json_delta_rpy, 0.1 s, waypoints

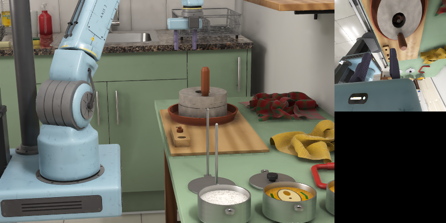R 423 439 1031, 0 0 -100, 100 0 0, 45. Camera 194 -1308 1285, 8 96 -26, 100 -9 -2

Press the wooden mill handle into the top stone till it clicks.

{"arm": {"position": {"x": -2.6, "y": 1.4, "z": 1.9}, "rotation": {"roll": 0.1, "pitch": 0.0, "yaw": -0.1}}}
